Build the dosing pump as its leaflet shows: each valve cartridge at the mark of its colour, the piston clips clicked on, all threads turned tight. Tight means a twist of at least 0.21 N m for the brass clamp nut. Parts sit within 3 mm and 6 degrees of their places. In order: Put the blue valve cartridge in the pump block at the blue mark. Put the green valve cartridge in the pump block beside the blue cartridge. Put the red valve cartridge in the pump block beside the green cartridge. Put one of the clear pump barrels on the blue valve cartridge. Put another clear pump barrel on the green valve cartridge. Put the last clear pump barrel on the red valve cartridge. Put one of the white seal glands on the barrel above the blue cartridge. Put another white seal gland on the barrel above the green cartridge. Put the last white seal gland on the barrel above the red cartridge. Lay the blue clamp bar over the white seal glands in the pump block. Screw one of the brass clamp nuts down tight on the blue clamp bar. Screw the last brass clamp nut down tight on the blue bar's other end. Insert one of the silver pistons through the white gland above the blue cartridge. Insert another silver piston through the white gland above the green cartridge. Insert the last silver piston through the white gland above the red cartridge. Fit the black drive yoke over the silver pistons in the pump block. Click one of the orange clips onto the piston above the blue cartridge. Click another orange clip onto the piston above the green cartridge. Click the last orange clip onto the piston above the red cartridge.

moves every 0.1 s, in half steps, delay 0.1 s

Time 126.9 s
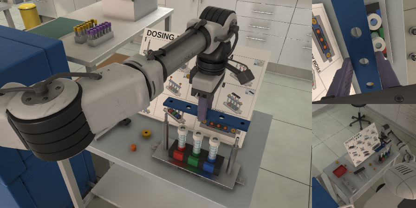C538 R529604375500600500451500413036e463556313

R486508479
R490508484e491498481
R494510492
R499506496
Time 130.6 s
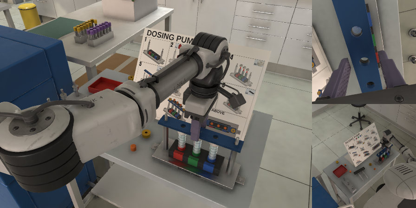C538 R526615369500600500451500413045e461561306

R477464512
R453466523500498500500
R430470537500490500500e492482485
R417476546501480503500e490482484
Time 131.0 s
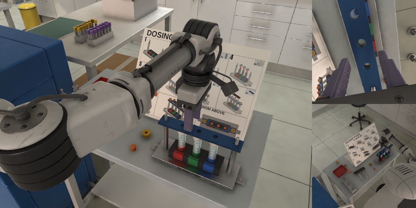C538 R519608373501600500453500412045e460559305

R410488554501472503500e497490495
R412502563499468502500e503500505
R421526568500466500500e509510518
R431550569502466501500
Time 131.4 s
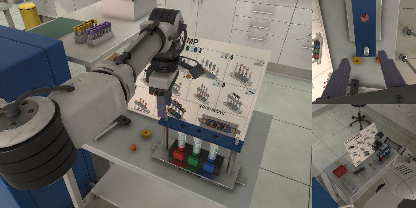C538 R499608386500600500474500403045e460557305

R446570559501468503500
R460582548499470502500
R473584534500474500500e511540520
R483576520502480501500
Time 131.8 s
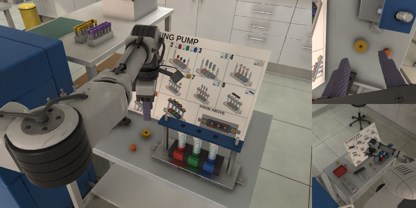C538 R491622396500600500493500400045e462563309

R493558508502488501500
R497542503500494500500
R499522502
R499508502500498500500
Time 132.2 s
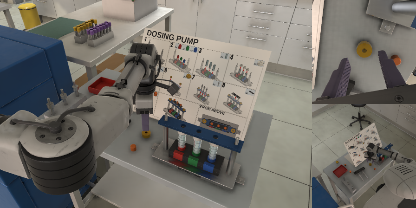C538 R489633397500600500501500400045e463570311

R500500500
hold
R501502498
R501514498
R499528497
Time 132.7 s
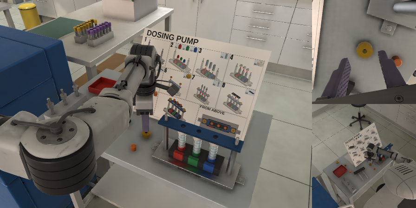C538 R489633397500600500502500400045e463570311

R499538497e498512499
R500538500
R500534500501500498500
R500526500501500498476
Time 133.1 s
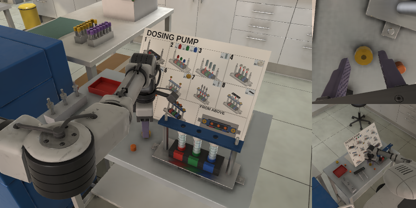C538 R489640397500600500502500400045e463573311

R500516500
R500508500
R500504500
hold
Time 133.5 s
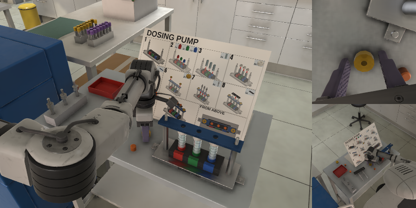C538 R489644397500600500502500400037e463575311

hold
hold
hold
R500486500
R499470497
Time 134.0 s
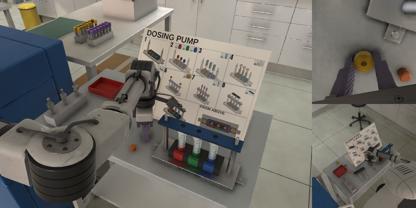C538 R489643397500600500502500400029e463575311

R499456483
R497448463499500502500
R497438443e479464447
R498434426e470460434
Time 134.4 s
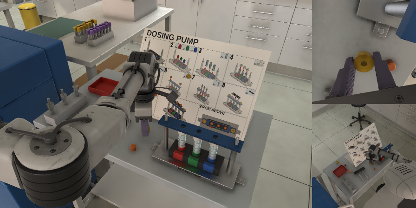C538 R489633390500600500502500400029e460570305

R507432416e465462431
R516434413e461464436
R534436418
R548438425
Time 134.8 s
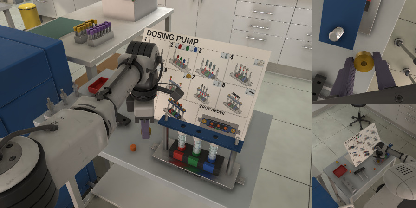C538 R492620373500600500502500400029e453562292

R568440437
R582448450e503474505
R594454466e514472523
R601458477e527476542
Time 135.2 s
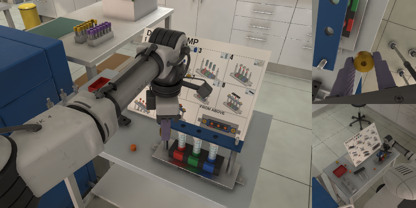C538 R508608362499600500502500400029e453557292

R603464484e532482554
R606462489498502499500
R605464491
R601466491
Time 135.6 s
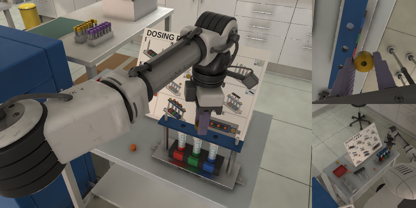C538 R527601360499600500501500400029e458555300

R591472490
R576478490
R553492491
R531506493
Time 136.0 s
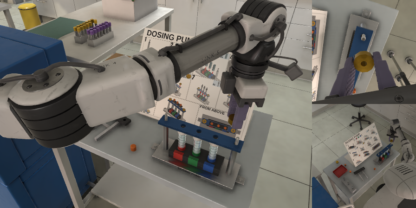C538 R544595358499600501501501400029e464553317

R514510496
hold
hold
hold
R500514500500500492500e494498473
